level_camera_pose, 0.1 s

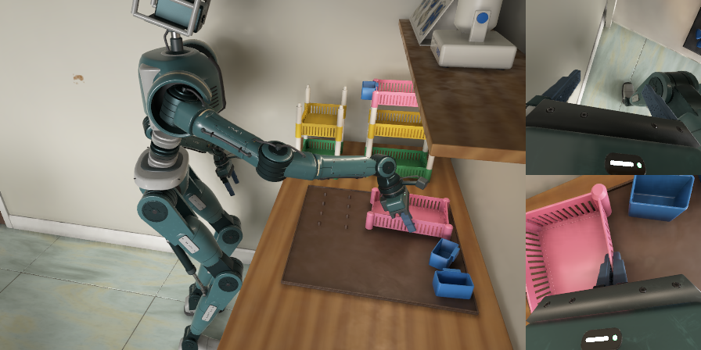R 410 715 943, 47 86 -17, -32 -1 -95, 3. L -153 994 1635, 36 93 -9, -11 -6 -99, 110. Base. Camera 1554, -1 50 87, 100 2 0
R602679486547586483468499405003 L462749659536593491489494401110 B500500500

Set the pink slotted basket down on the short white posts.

R600669488548586486474499403000
